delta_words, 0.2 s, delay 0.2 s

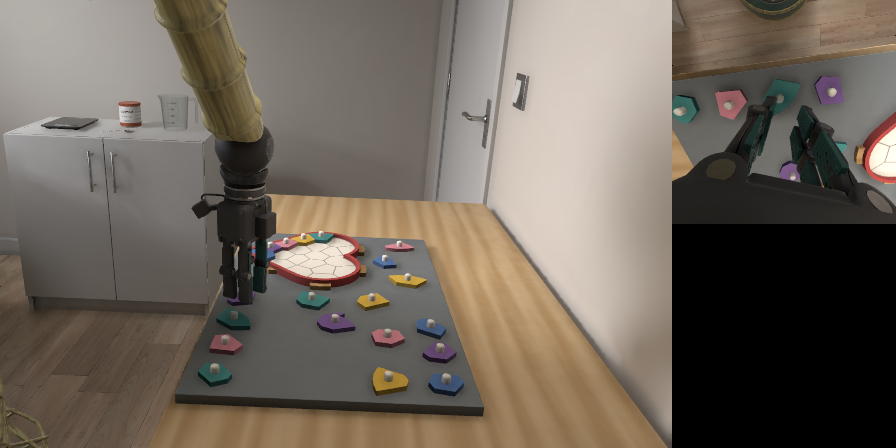R -131 425 897, -1 100 1, 42 -1 91, 30. Base. Camera 1310, 1 33 94, 100 -4 0

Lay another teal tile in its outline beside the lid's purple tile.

R left 3 down 3 near 112 tipnear 1 cw 1 B500500500
